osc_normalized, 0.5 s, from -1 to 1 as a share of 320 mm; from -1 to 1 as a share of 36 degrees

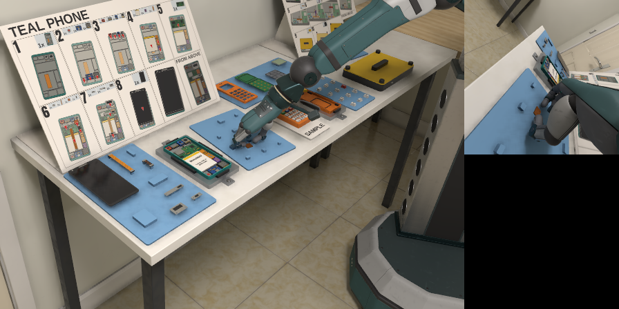R 347 -688 807, -22 -22 -95, 71 -71 0, 11, tips 18 28 107, 18 65 108, 6 44 74. Base. Camera 1377 -567 1507, -81 -12 -58, -20 98 7

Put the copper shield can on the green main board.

[0.001, 0.002, -0.020, 0.000, 0.000, 0.000, 0.86, 0.000, 0.016, 0.000, 0.000, -0.016, -0.001, 0.000, 0.000, 0.000, 0.000, 0.000, 0.000]
